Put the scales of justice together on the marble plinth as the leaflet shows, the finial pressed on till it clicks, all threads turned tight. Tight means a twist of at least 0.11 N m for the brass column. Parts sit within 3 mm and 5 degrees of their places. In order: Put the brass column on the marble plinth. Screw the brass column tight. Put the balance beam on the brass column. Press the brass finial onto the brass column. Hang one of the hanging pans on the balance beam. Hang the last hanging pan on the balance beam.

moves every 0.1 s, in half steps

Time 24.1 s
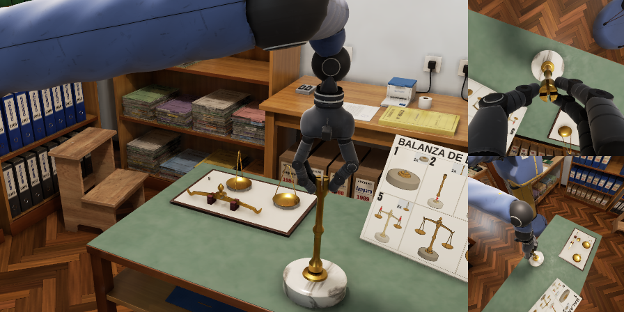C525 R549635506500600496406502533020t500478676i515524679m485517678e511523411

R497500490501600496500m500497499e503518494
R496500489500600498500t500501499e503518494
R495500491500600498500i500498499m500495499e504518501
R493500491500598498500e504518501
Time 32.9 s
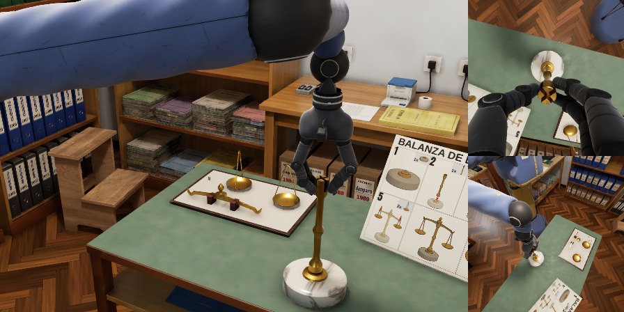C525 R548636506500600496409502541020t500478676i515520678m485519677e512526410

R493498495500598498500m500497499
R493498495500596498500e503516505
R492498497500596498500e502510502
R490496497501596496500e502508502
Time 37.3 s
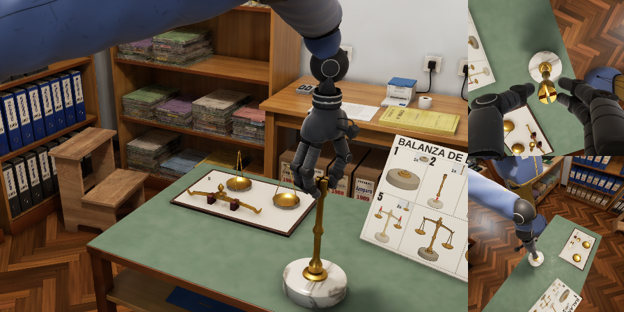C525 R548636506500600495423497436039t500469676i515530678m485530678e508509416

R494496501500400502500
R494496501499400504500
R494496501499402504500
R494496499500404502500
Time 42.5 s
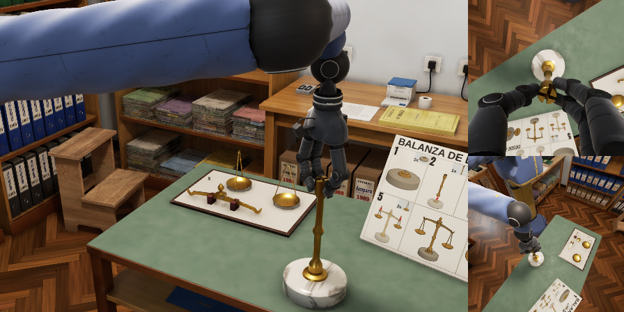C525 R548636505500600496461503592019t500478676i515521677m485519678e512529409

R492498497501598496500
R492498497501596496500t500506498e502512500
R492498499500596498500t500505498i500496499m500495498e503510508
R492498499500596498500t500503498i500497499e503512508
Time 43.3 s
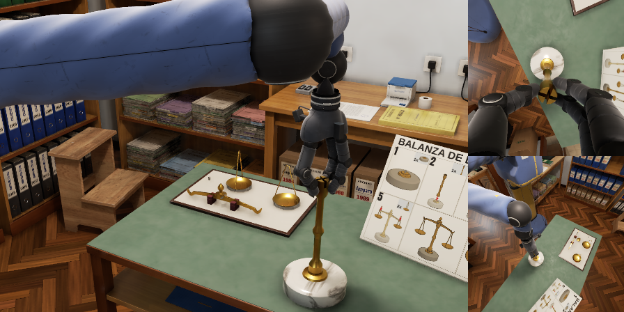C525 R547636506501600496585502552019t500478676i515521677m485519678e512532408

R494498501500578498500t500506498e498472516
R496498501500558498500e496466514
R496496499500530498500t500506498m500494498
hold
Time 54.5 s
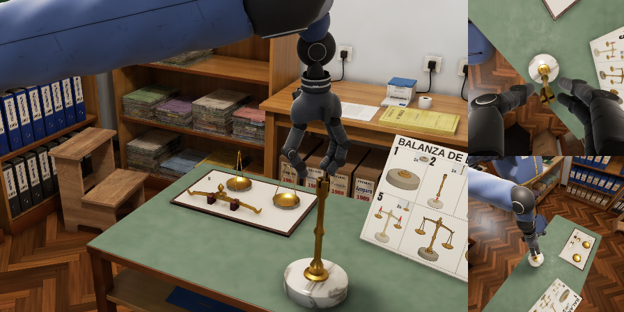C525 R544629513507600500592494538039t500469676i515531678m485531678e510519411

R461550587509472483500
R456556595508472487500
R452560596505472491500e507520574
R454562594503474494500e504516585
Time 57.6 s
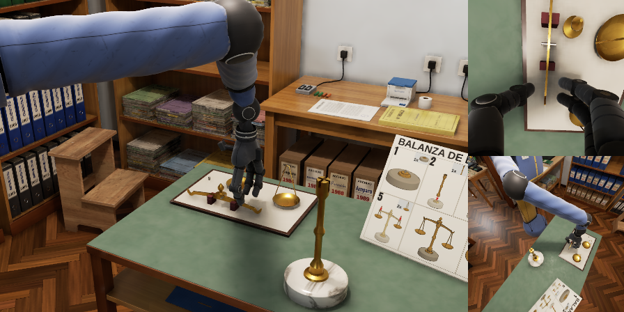C525 R509688591500600500549500587039t500469676i515531678m485531678e497549495

R498504500t500507500i500492500m500493500
R498518500t500511500i500488500m500489500
R498530500m500489500
R498532500t500504500i500495500m500496500
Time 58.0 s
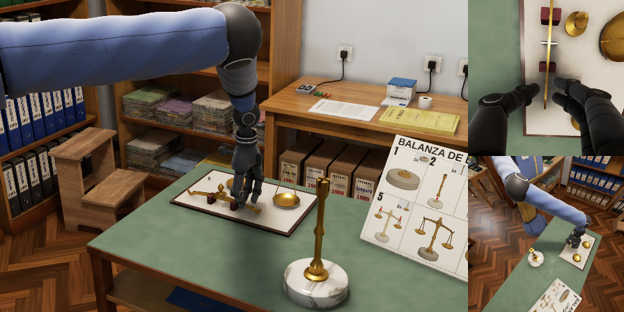C525 R509693591500600500549500587019t500479676i515520678m485521678e497551496

R496522499t500499500i500499500
Rt500504499i500497499m500498499
Rt500501500i500499500m500498500
Rt500504499i500496499m500497500
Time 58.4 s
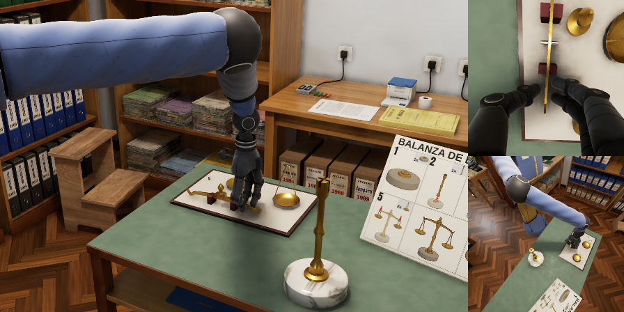C525 R509696591500600500549500587016t500480676i515518678m485519677e497554496

Rt500508497i500492497m500493498
R498498500t500503501i500496501m500496501
R498500500t500501502i500498501
Rt500500502i500499501m500498501
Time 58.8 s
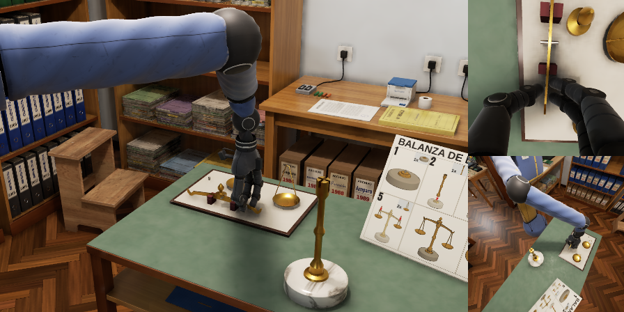C525 R509696591500600500549500587008t500484676i515514678m485515678e497554496

Rt500504500i500496500m500495500
Rt500505500i500496500m500495500
Rt500505500i500496500m500495500
Rt500499500i500501500m500495500
Rt500510495i500492496m500492496
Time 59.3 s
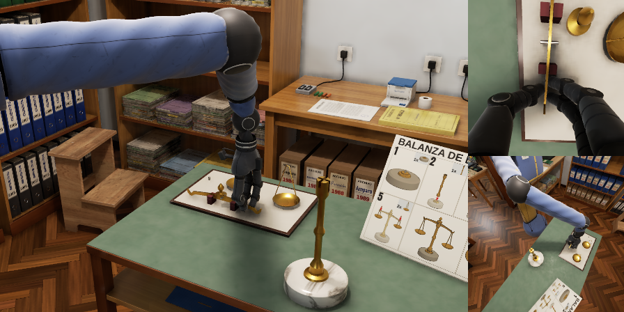C525 R509696591500600500549500587001t500487677i515511678m485511679e497554496

Rt500522489i500483492m500484492
Rt500530482i500476488m500478487
Rt500529483m500478488
R498492500
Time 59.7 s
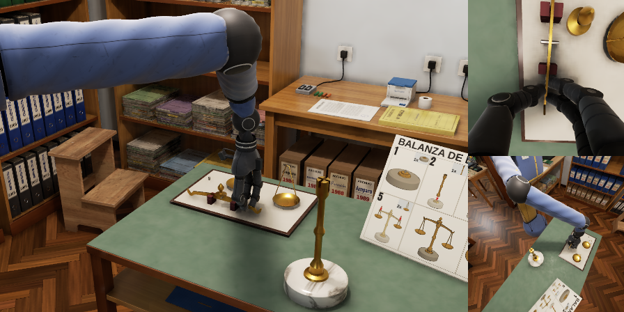C525 R509696591500600500549500587000t500490675i515510677m485510677e497554496

R498488500m500477489e496496512
R498476500
R496460499
R496454497
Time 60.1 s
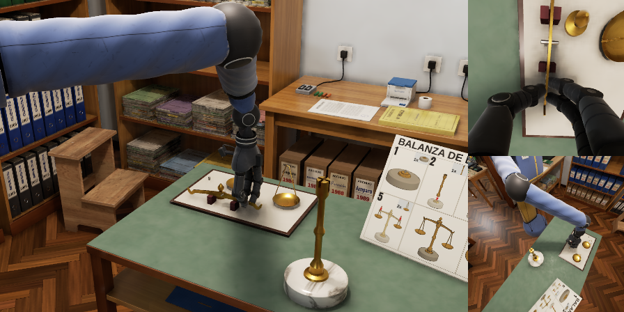C525 R509693591500600500549500587000t500490675i515510677m485510677e497550496

R496456499
R496470501
R496484499
hold
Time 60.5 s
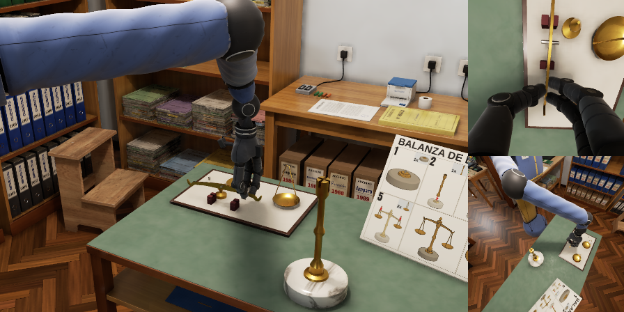C525 R509686591500600500549500587000t500490675i515510677m485510677e497547494

hold
hold
hold
R505488491
R517478480
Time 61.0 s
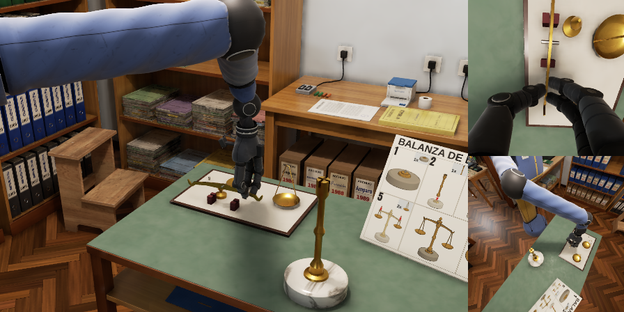C525 R510685590501600500549500587000t500490675i515510677m485510677e498547494

R536462459e515478470
R553448441
R567436429
R574430424e526464431
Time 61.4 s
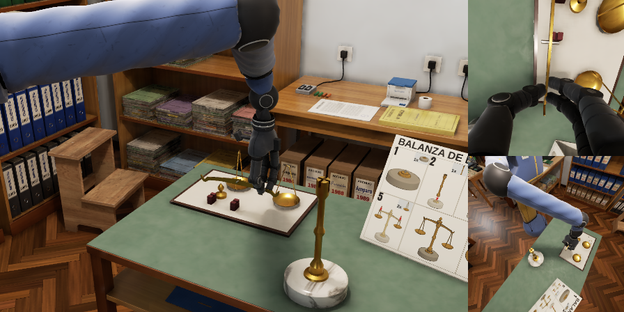C525 R522674577501600501549499587000t500490675i515510677m485510677e503540482

R574428422e522462434
R572430422e522478431
R572430420500502500500e525496425
R573430418e519486426
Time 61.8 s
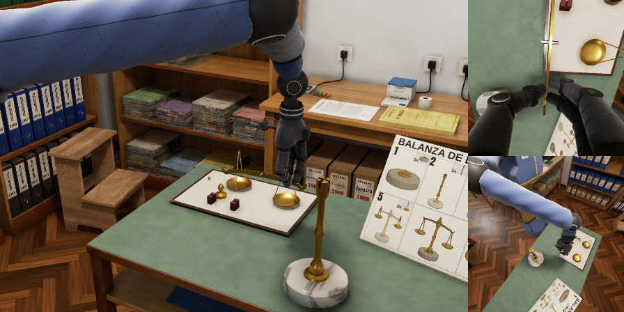C525 R538660560500600501549499587000t500490675i515510677m485509677e509533464

R571430417500502500500
R565430415
R561428412500502500500
R560432410500504500500e506476430
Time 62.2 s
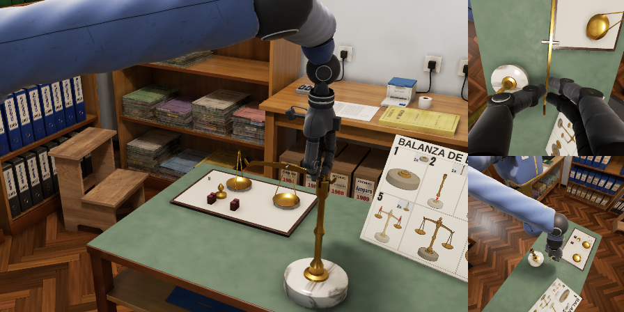C525 R553646542501600502550498586000t500490675i515510677m485510677e511527446

R554434405500504500500e505478428
R549434402502504500500e501476421
R540438393502506500500
R530438389502508500500
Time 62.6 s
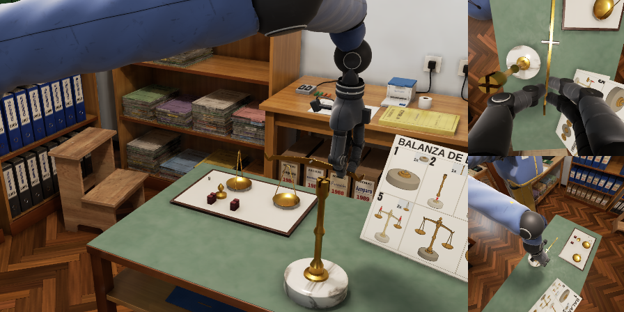C525 R563633520501600504554496584000t500490675i515510677m485510677e512521426

R517444385504508501500
R506450388506510501500
R495466398504510501500e487508397
R485482421504508501500
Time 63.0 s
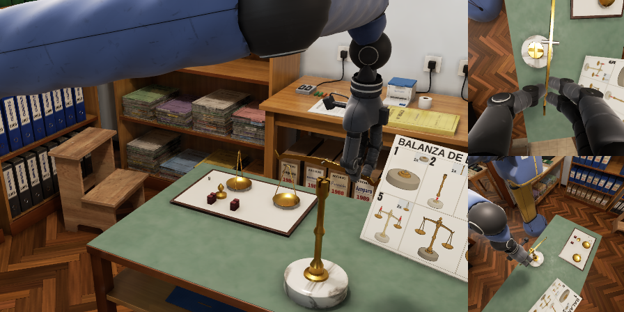C525 R564625498502600508559492580000t500490675i515510677m485510677e509522400

R487502452
R491516476
R495514495
hold
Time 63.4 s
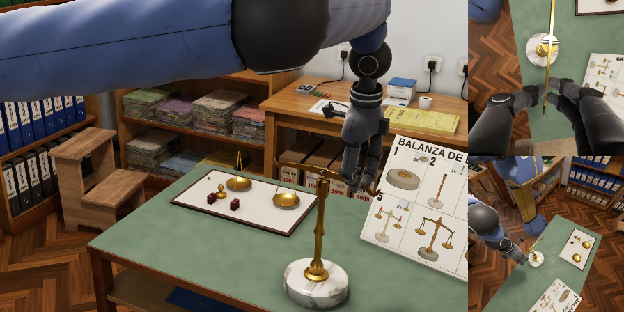C525 R564628493501600508560492580000t500490675i515510677m485509677e508524393

R496496499500502500500
hold
hold
hold
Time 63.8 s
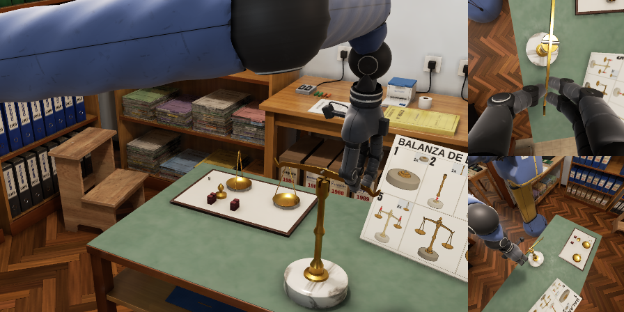C525 R563628493502600508561492579000t500490675i515510677m485509677e508524393

hold
Rt500527484i500476488
R496496501
hold
R496494501
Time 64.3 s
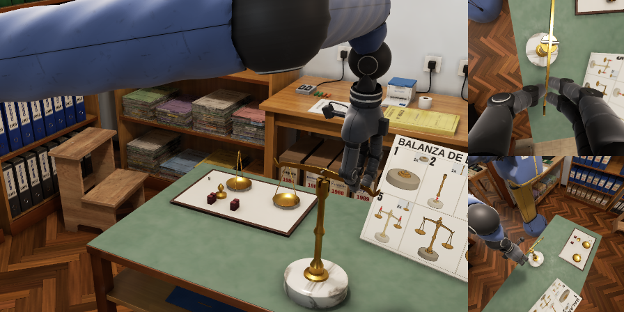C525 R563628493502600508561492579000t500490675i515510677m485509677e508524393

hold
hold
hold
R496502501
R496508501
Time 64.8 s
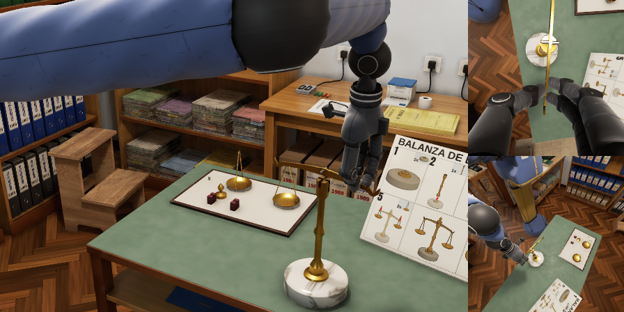C525 R563628494502600508561492579000t500490675i515510677m485509677e508524393

R496512499
R498512500502500502500
R496514499
R496514499
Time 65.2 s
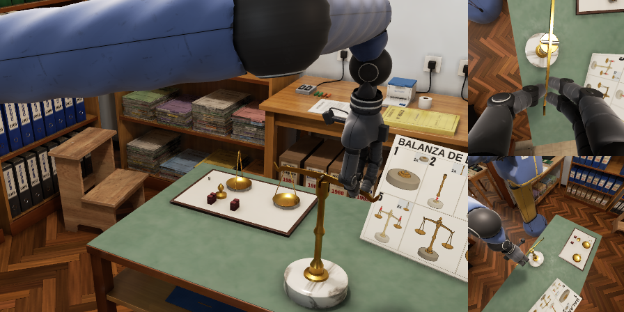C525 R563632494501600509561493579000t500490675i515510677m485509677e509526394

R496514499
R496512499
R496510499
R496508499
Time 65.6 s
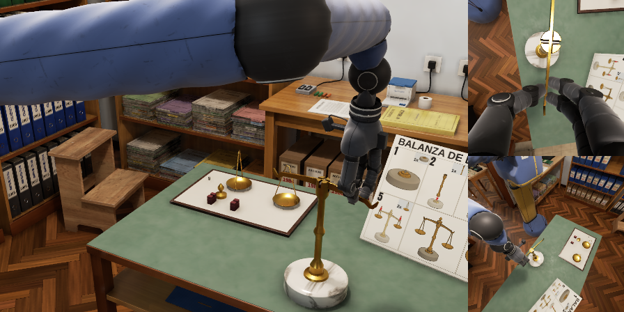C525 R563635494501600509561493579000t500490675i515510677m485509677e509527394

hold
hold
R496496501
hold
hold
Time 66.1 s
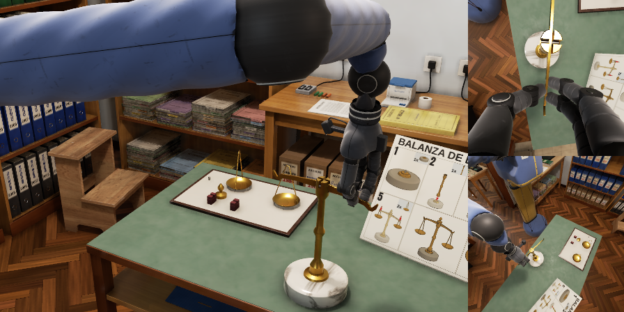C525 R563636494501600509561493579000t500490675i515510677m485509677e509528394

hold
hold
hold
R496494499
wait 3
R496498499t500514494i500488495m500488495
Rt500499500i500499500m500499500
Rt500499500i500501500m500501500
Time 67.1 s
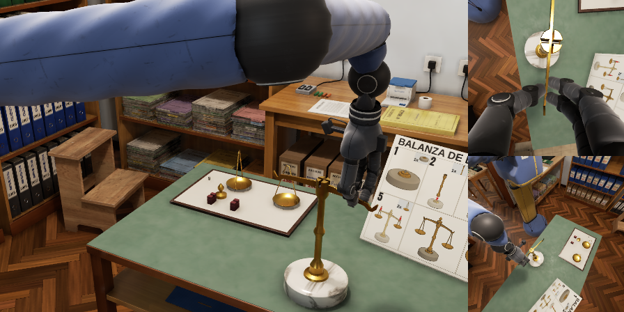C525 R563636494501600509561493579000t500489676i515510678m485510678e509528394

R496496499t500498500i500503500m500503500
Rt500498499i500504499m500504499
Rt500492500i500508500m500508500
Rt500484500i500515500m500516500
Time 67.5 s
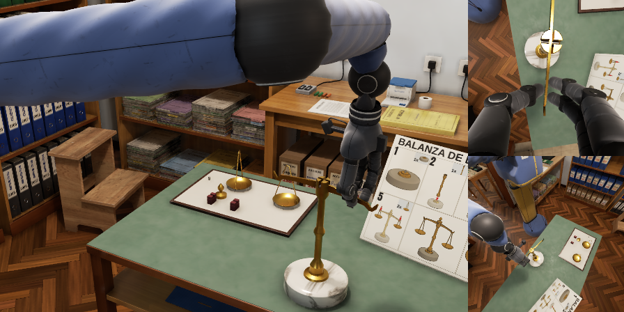C525 R563636494501600509561493579005t500486676i515514677m485513677e509528394

hold
Ri500509500
hold
R496494499
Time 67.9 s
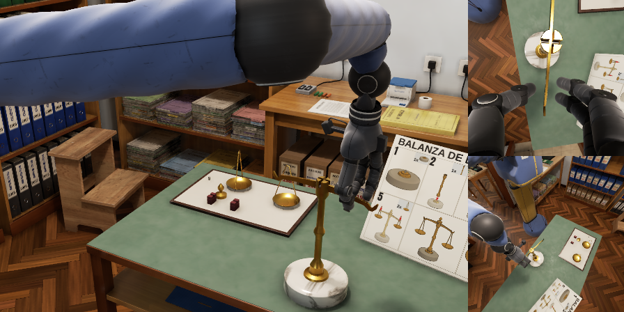C525 R563636494500600509561493579035t500471676i515528678m485528678e509528394

R496482497e499488506
R494464499e497482504
R485442504500496498500e498484502
R472430514500494498500e497482504
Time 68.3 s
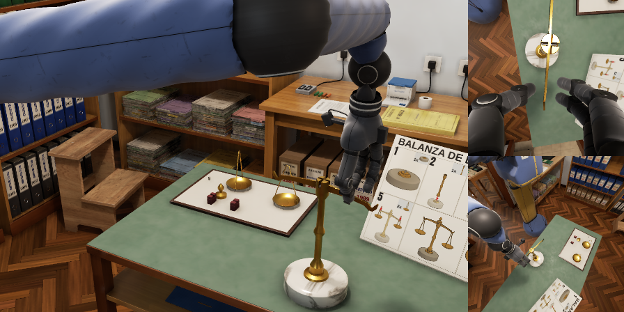C525 R563630494501600509560492580035t500470676i515528678m485529678e508525393

R450430539501488496500e499476518
R428442564499482496500e501472533
R417454583499478496500e503472545
R414468592501478496500e506474557
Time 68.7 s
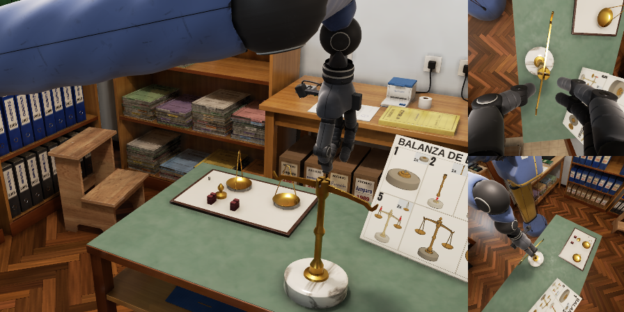C525 R552619504503599510552490585035t500470676i515528678m485529678e508519398

R415486597501480496500e507480566
R419500599501482496500e507484574
R423516600503484496500e508494584
R429530601502486498500e508500586
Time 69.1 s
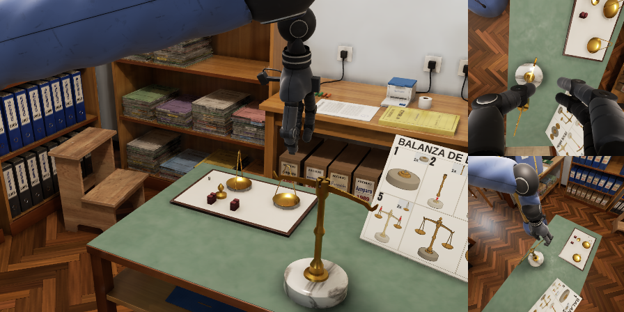C525 R534618527506599510537488592036t500470676i515528678m485529678e509514413

R431544599503484496500e506508594
R435548600503480496500e504512594
R439554596503476494500e500512593
R442560595503472492500
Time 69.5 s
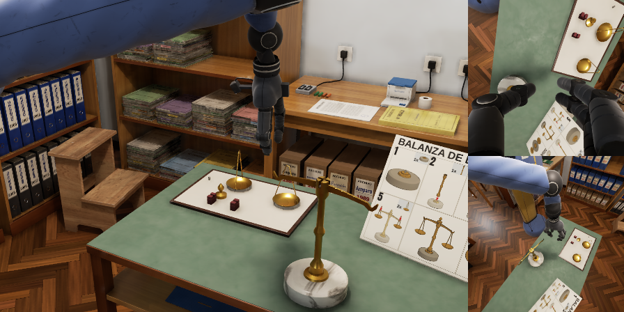C525 R522627546506599511526488596036t500470676i515528678m485529678e510514434

R442564593501468490500
R444566593501466490500
R446566593502462488500e487524599
R446570591502460488500e483526601
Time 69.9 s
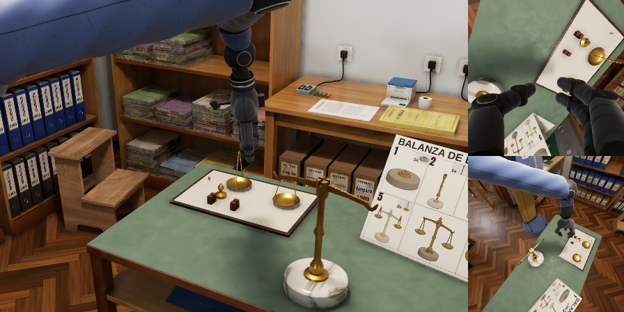C525 R509644568510599513498487599036t500470676i515528678m485529678e508519456

R446570589500458486500e479532602
R448574589500456486500e475538603
R450574590500456486500e468536606
R450574590498454484500e464540604
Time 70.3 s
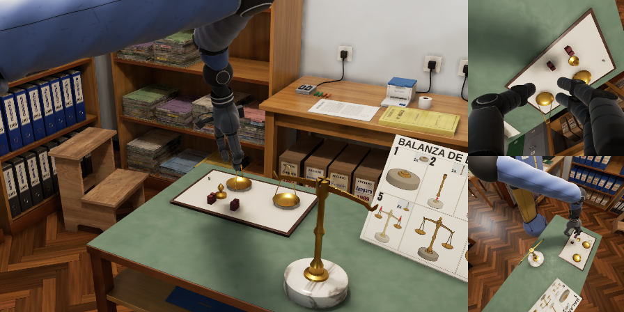C525 R499659588515598516466490594036t500470676i515528678m485529678e502524479

R449574587499454482500e468566594
R451574584498454484500e469580584
R463570573498460486500e467566576
R473562561498468488500e471564560
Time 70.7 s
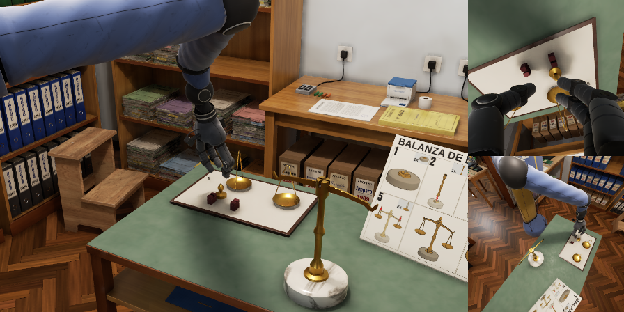C525 R489676606519596518438498578036t500470676i515529678m485529678e494536499

R486548538499482490500e485564532
R497536518501492494500e496556512
R503518505e500530502
Re500514500
